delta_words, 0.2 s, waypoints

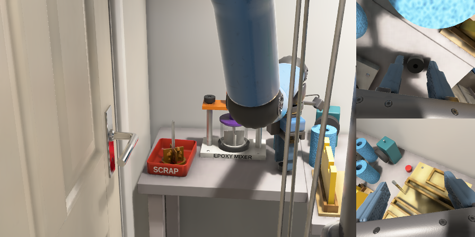R 590 471 1289, -41 63 66, 86 1 52, 94. L 247 644 1277, 0 100 0, 25 0 -97, 41. Base. Camera 666, -1 38 92, 100 1 0

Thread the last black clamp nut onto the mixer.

R right 0 L down 11 near 1 tipaway 0
